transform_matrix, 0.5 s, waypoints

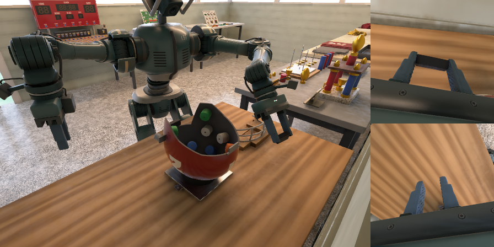R 504 -481 256, -1 -1 -100, -99 16 1, 28. L 693 94 195, 64 3 -77, 9 -99 3, 53. Base. Camera 1020 -420 556, -75 41 -51, 48 88 0
right matrix: -0.162 -0.987 -0.008 0.504 -0.987 0.162 -0.008 -0.481 0.009 0.007 -1.000 0.256; gripper: 0.028
left matrix: 0.765 0.095 0.637 0.693 0.095 -0.995 0.035 0.094 0.637 0.034 -0.770 0.195; gripper: 0.053
base: 0.000 0.000 0.000

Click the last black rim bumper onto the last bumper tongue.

right matrix: -0.162 -0.987 -0.008 0.504 -0.987 0.162 -0.007 -0.481 0.008 0.007 -1.000 0.257
left matrix: 0.700 0.213 0.682 0.672 0.172 -0.977 0.128 -0.037 0.693 0.028 -0.720 0.231; gripper: 0.043
base: 0.000 0.000 0.001
